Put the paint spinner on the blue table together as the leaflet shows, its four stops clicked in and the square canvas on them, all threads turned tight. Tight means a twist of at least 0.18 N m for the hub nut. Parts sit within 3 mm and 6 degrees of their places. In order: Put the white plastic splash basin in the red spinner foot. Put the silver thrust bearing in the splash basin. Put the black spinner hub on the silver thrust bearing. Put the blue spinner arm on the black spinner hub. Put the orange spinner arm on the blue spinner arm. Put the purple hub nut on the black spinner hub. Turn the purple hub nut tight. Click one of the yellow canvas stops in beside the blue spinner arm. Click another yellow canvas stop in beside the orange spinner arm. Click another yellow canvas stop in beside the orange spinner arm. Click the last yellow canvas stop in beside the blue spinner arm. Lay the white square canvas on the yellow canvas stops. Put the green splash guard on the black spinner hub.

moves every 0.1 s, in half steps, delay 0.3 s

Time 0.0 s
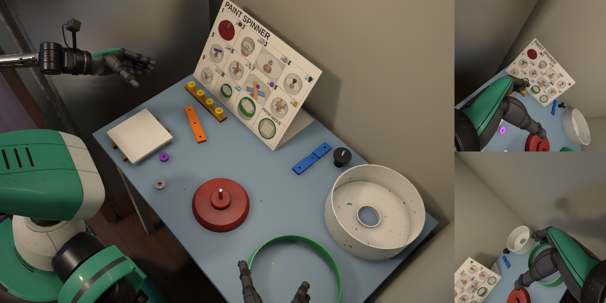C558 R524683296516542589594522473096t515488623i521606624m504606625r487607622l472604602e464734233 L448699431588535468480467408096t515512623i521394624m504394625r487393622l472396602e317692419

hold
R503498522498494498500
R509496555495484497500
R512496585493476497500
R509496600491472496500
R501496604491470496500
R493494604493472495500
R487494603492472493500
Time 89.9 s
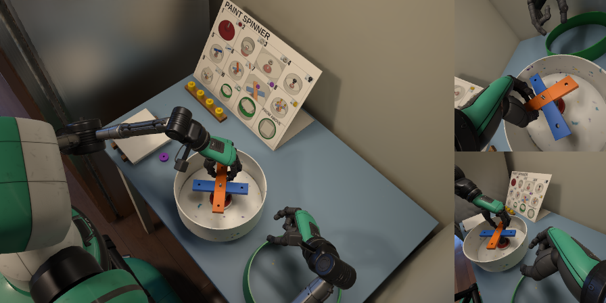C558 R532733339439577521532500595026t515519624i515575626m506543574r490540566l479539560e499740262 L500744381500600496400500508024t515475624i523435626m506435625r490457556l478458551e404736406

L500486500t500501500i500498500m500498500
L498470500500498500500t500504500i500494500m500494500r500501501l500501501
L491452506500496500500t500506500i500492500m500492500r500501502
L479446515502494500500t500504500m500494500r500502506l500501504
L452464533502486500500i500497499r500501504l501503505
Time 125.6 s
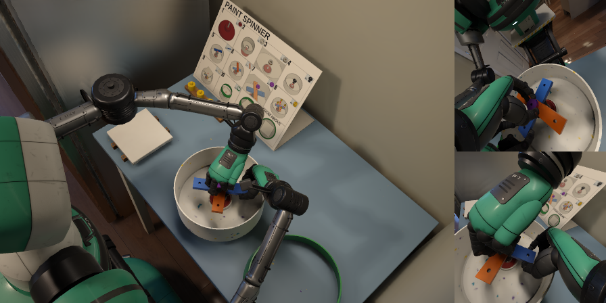C558 R514747372453588503507500600014t515526624i515565625m507545563r490543556l478542550e499741281 L499741373500600501575499566019t517471624i524437625m506435625r490459557l478459552e440688395

L500498498
hold
Lt498491498i499504499m500504499
L499498496500500500500t501500500i500500501m500501500
L499498496500478500500t500501500i500499500m500499500e491496514
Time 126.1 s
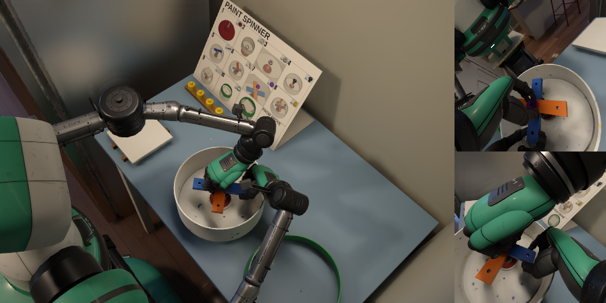C558 R514747372453588503507500600014t515526624i515565625m507545563r490543556l478542550e499741281 L499740373499600502590500543020t517471624i524437625m506435625r490458556l478458551e443687391

L500498498500438498500t500501500i500498500m500498500
L500498500500408498500t499501499i500498499m500497499e454502573
L498498502500398498500t500501500i500497500m500497500
L498498500500398498500t499506500i500492500m500494501r500500503l500501503e428500584
L498498500499398496500t499506500i500493500m500495501r500501504
L498500500499398496500t499504500r500503505l501502506e420488570
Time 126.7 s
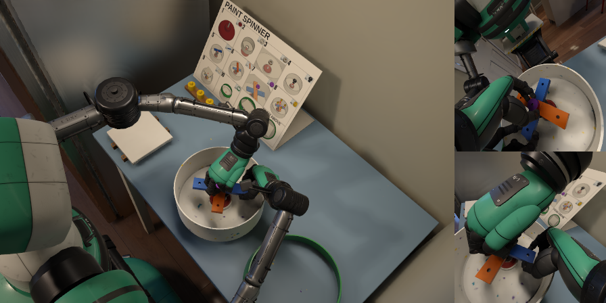C558 R514747372453588503507500600014t516526624i515565625m507545563r490543556l478542550e499741281 L499740373499600503559498581026t517475624i524434625m506432624r490458556l478458551e434687404

L498500500497398496500t499501500r500501505l500501503
L498498500497398496500r500500504l500500503e422472549
L498500500499398496500r500499503l500500502
L500498500499406496500r500500502e452436516
Re498500500 L500498498499418496500r500500502e471418498
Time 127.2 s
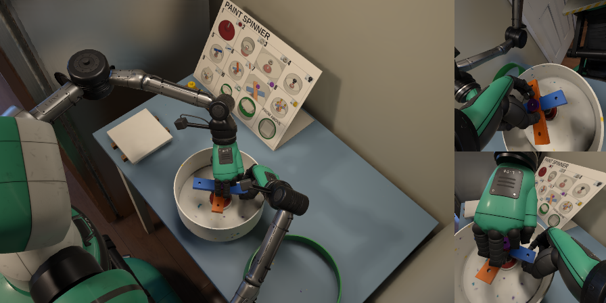C558 R514747372453588503507500600014t515526624i515565625m507545563r490543556l478542550e499741281 L499740373499600503469497595038t515480624i524427625m506427626r490460563l478460556e414683421

L500500498500424498500i499500500l501500501
L500500500500428498500r500500501
L500500500500432498500e505446476
L500500500500432498500l500501501e509490492
L500500500502422500500e520518498
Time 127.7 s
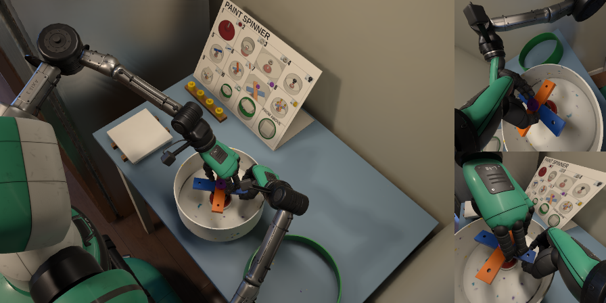C558 R514747372453588503507500600014t515526624i515565625m507545563r490543556l478542550e499741281 L499741373499600502410498544038t515480624i524427625m506427626r490460566l479460559e407664420

L500498502502408498500
L502498500502400498500
L504498499502400498500e564490454
L502500500502428498500
L500498500502468500500
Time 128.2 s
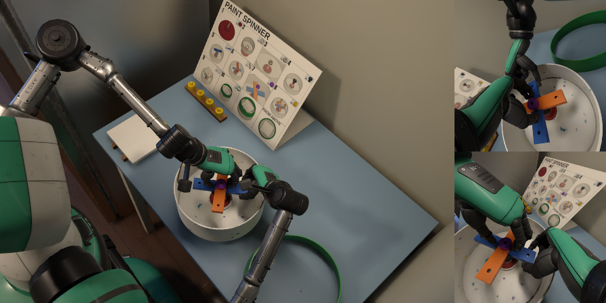C558 R514747372453588503507500600014t515526624i515565625m507545563r490543556l478542550e499741281 L498741373499600502404500472038t515480624i523427625m506427626r490460566l478461560e414663416

L498498500500492502500
L498500500
hold
hold
Lt500496500i500503500m500504500
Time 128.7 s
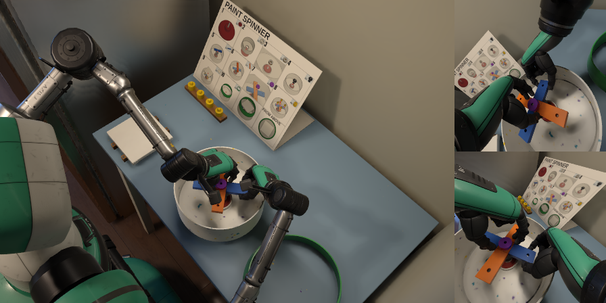C558 R514747372453588503507500600014t515526624i515565625m507545563r490543556l478542550e499741281 L499740373500600502424501435038t515480624i523427625m506427626r490460566l478461560e421662411

Lt500495500i500504500m500505500
L500500500500502500500t500495500m500505500
Lt500495500i500504500m500505500
L500500500500502500500t500496500i500504500m500505500
L500500500500508500500t500496500m500501500
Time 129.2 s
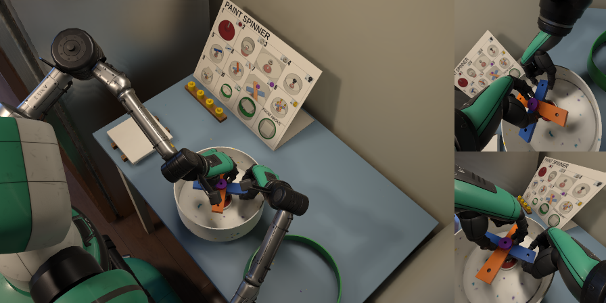C558 R514747372453588503507500600014t515526624i515565625m507545563r490543556l478542550e499741281 L499740373499600502424501436031t515476624i523430625m506431626r490460566l478461560e421662411

L500500500500544502500t500501500i500504500e472502522
L498500500498580502500t500501500i500501500
L498500500498596500500t500492498i500502499m500506498r500500499l500500499e438508544
L496500501498596500500t501483496i499504499m500509497r500500497l501500497
L498498500498588500500t501478493i499508497m500511496e464508522
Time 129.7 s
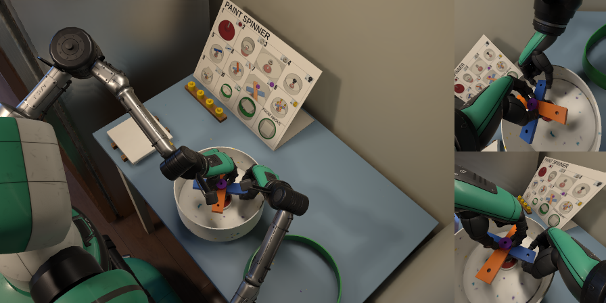C558 R514747372453588503507500600014t515526624i515565625m507545563r490543556l478542550e499741281 L499740373498600503411500455024t515474625i523435625m506433626r490460566l478461560e415663416

L500498500498578500500t501481494i499510497r500500497l501499497
L502498498498574500500m500511496r500500497l501499497
L502498498500574500500r500500497e497580523
L500498498500576500500t501483495i499508498m500509497r500500497l500500498e506606519
L500498500498584502500t501480494i499508498r500500497l500500498
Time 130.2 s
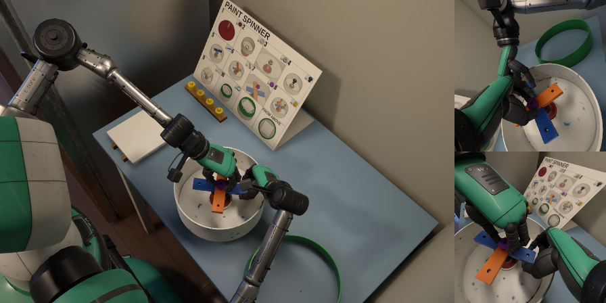C558 R514747372453588503507500600014t515526624i515565625m507545563r490543556l478542550e499741281 L498741373498600502405498533021t516471624i524434625m506435625r490460563l479461556e407668422

L500498500498594502500t500483495i499507498m500508497l500500498
L500498498498600502500t500485495i499506498m500507497r500499497l500499498
L498498498498600502500t500483495i499507498m500508497
L498498498500602502500t501481494i499508498m500509497e578512445
L500498500500602502500t501480494r499499499l500499499
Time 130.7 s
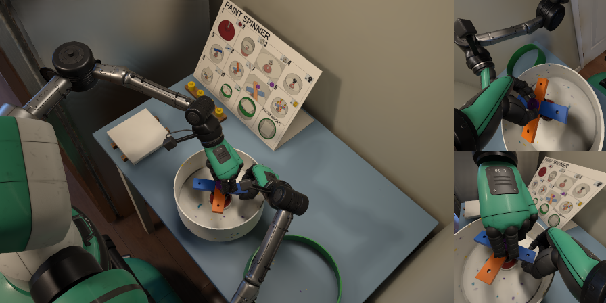C558 R514747372453588503507500600014t515526624i515565625m507545563r490543556l478542550e499741281 L499741373499600502456497590021t516472624i524435625m506436625r490460558l479460553e415689421

L500498500500602502500e582486424
L498498498502602502500m500509496r500498499
L498496500504602501500
L498498500505602503500e556484417
L498498500505578503500
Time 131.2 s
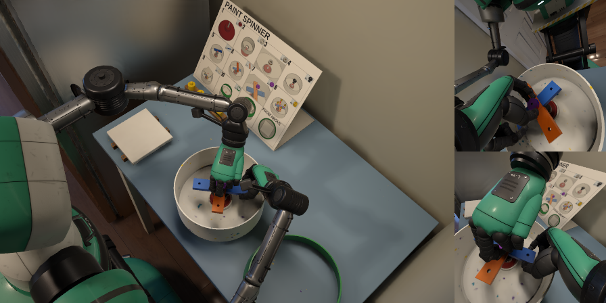C558 R514747372453588503507500600014t515526624i515565625m507545563r490543556l478542550e499741281 L499741373500600500547500588021t516472624i524435625m506436626r490458556l478458551e435690404

L498496502505538503500e516486468
hold
hold
hold
Lt499489497i499504499m500504499
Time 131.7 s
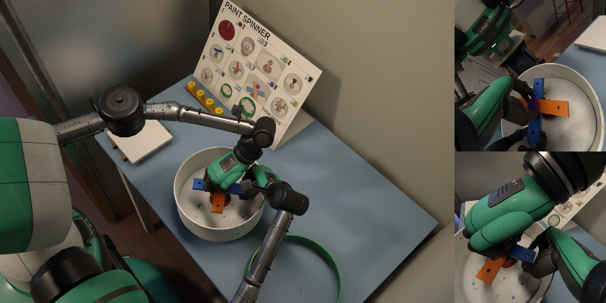C558 R514747372453588503507500600014t516526624i515565625m507545563r490543556l478542550e499741281 L499741373499600501590501543021t516472625i524435625m506436625r490457556l478458551e443687391

L498496502502492500500t501500500i500501500m500501500
L498498502504458497500t500501500i500499500m500499500
L498498502504420497500t500501500i500498500m500498500e462500563
L498498502502402498500t500501500i500497500m500497500
L498498502502398498500t501501500i500497500m500497500e434500585
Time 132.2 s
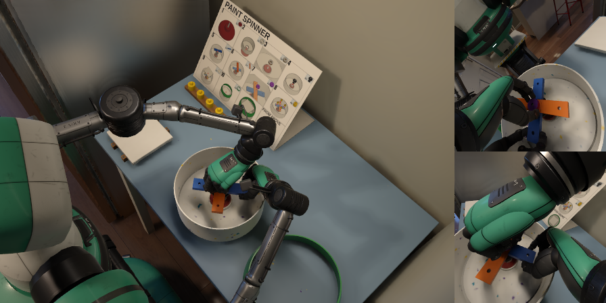C558 R514747372453588503507500600014t516526624i515565625m507545563r490543556l478542550e499741281 L499741372499600501584500554024t516475625i524435625m506436625r490457556l478458551e441687394

L498500502502396498500t500506499i500493500m500493500r500501504l500501503
L498500502500396498500t499505499i500495500e420492576
L498500502500396498500t499503500r500502507l501502506
L498500502499398496500t499500500m500498500l500501504e418476556
L498500500501398496500r499499503l500500503
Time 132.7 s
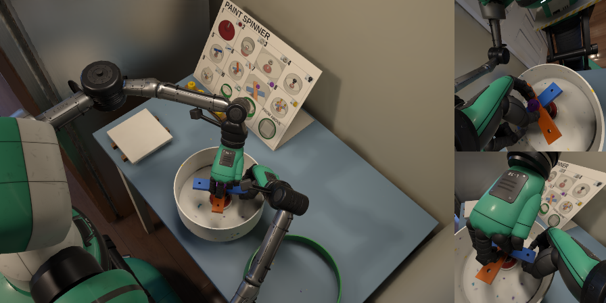C558 R514747372453588503507500600014t516526624i515565625m507545563r490543556l478542550e499741281 L499740373499600503507498600037t516480624i524428625m506429625r490458559l478459553e424687414

L500500500501400496500r500500502l500500502e440444527
L500500500499410496500r500500502e457422509
L498500500499420496500
L498500500500426498500r500501501l501500501
L500500500500430498500r500501501
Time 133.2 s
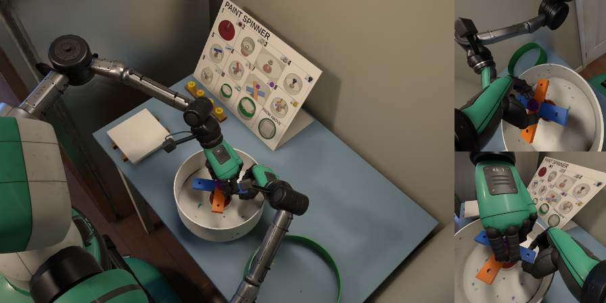C558 R514747372453588503507500600014t515526624i515565625m507545563r490543556l478542550e499741281 L499741373499600502426497567038t515480624i524427625m506427625r490459565l478461558e408675423

L500500500502430498500e507468484
L500500500502426498500e512514500
L500500502500412498500
L502498502500402498500
L502498500502398498500
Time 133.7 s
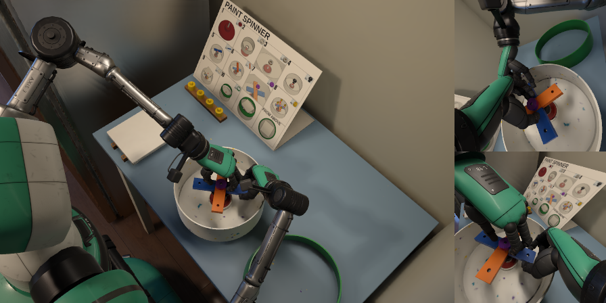C558 R514747372453588503507500600014t516526624i515565625m507545563r490543556l478542550e499741281 L498741373499600502400499506038t515480624i524427625m506427625r490460566l479461559e408663419

L502498500504414499500
L500498500502452500500
L500500500
hold
hold
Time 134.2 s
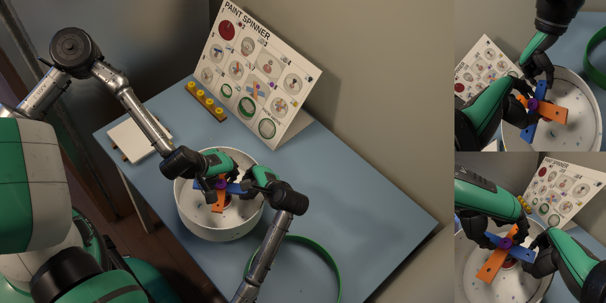C558 R514747372453588503507500600014t516526624i515565625m507545563r490543556l478542550e499741281 L499740373500600502423501436038t515480624i524427625m506427625r490460566l479461559e420663412

Lt500499500m500501500
Lt500495500i500504500m500505500
L500500500500502500500
Lt500496500i500504500m500505500
L498500500500502500500t500496500i500504500m500505500
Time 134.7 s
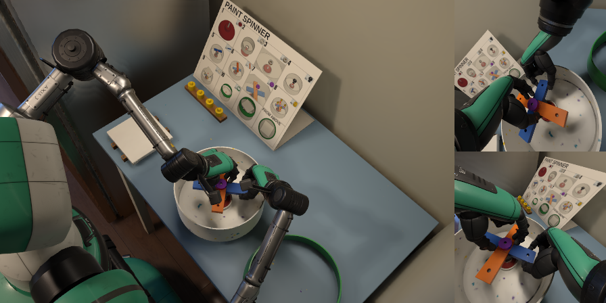C558 R514747372453588503507500600014t515526624i515565625m507545563r490543556l478542550e499741281 L499740373499600502424501435035t515479624i524428625m506428625r490460566l479461559e421663411

L500500500500510502500t500496500m500505500
L500500500500544502500t500496500i500504500m500506500e470494521
L500500500498578502500t500501500i500504500m500500499
L498500500498594500500i500501500m500499499
L498500498498596500500t500491498i500502499m500505498r500500499e448514535
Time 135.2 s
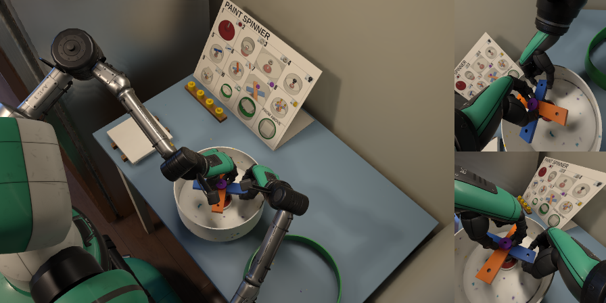C558 R514747372453588503507500600014t516526624i515565625m507545563r490543556l478542550e499741281 L499741373499600502415500447024t515474625i524434625m506435626r490460566l479461559e418663413

L498500498498588500500t501484496i499506498m500509497r500500497l500500498e463502520
L498498498498578500500t501479494i499509497m499512496
L500498498498572500500t501481494m499512496r500500497l500500497
L500498500498572500500t500485495i499507498m500511496r500500497e494568522
L500498500500576500500t500488497i499504499m500509497r500500497l501499498e508594517
